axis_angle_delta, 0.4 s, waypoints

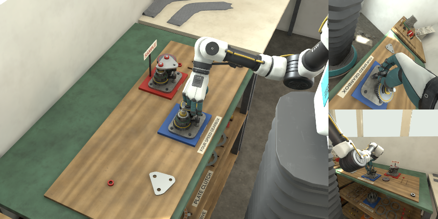R 375 -258 113, 0 0 -100, 13 99 0, 11, tips 15 32 124, 24 59 125, 6 58 125, -10 43 56, -22 42 51. Camera 295 714 1074, 15 -70 -70, -98 -21 1

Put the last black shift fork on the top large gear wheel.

position: 0.0 0.0 0.0; gripper: 2.6; thumb: 0.0 -0.8 0.0; index: 0.0 0.9 0.0; middle: 0.0 1.0 0.0; ring: 0.0 -0.1 0.2; little: 0.0 -0.1 0.1
